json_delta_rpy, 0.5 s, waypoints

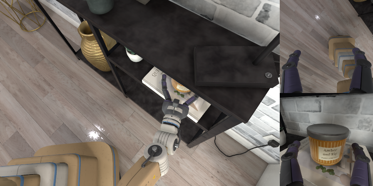R 374 -639 650, 91 -40 -7, -40 -92 0, 126, tips 0 -74 146, 0 74 147. L 459 279 1013, -3 0 -100, 0 -100 0, 126, tips 0 75 146, 0 -74 147. Camera 95 -514 1253, 39 6 -92, -7 -99 -10

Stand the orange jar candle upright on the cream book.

{"right": {"position": {"x": -109.1, "y": 47.6, "z": 3.1}, "rotation": {"roll": 1.3, "pitch": 2.7, "yaw": 3.7}, "thumb": {"thumb_x": 0.0, "thumb_y": 0.1, "thumb_z": 0.0}, "index": {"index_x": 0.0, "index_y": 0.2, "index_z": 0.1}}, "left": {"position": {"x": -0.3, "y": 0.3, "z": 0.2}}}
